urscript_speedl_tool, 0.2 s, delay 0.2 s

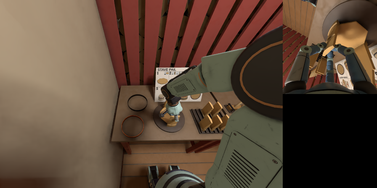R 220 563 294, 31 95 -6, -3 7 100, 8, tips 0 -18 147, 6 6 145, -8 6 145. Base. Camera 700, 0 76 65, 100 0 0

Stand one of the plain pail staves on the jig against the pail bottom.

speedl(in_tool([0.000, 0.000, 0.000, 0.00, 0.00, 0.00]), a=5)
rq_move(195)
set_thumb([0.000, -0.054, -0.004])
set_index([0.078, 0.036, 0.005])
set_middle([-0.065, 0.030, 0.005])
set_base([0.000, 0.000, 0.00])
